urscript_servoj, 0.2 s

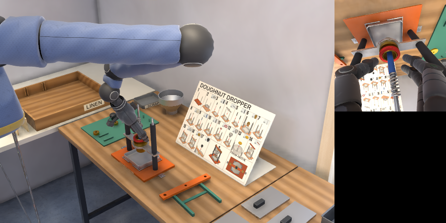R joints 87 41 -121 131 -62 -52 99, 610 -190 147, 49 0 -87, 25 96 14, 61, tips 0 -42 177, 15 41 179, -15 41 178. Torso joints 882. Base. Camera -269 -1366 1036, 58 66 -48, 74 -67 -3
servoj([1.5205, 0.7222, -2.1137, 2.2817, -1.0737, -0.9071, 1.7318])
rq_move(152)
set_thumb([0.000, -0.042, 0.177])
set_index([0.015, 0.041, 0.179])
set_middle([-0.015, 0.041, 0.178])
set_torso([0.882])
set_base([0.000, 0.000, 0.0000])

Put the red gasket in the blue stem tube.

rq_move(168)
set_thumb([0.000, -0.036, 0.177])
set_index([0.015, 0.035, 0.179])
set_middle([-0.015, 0.036, 0.178])
set_base([0.000, 0.000, 0.0005])
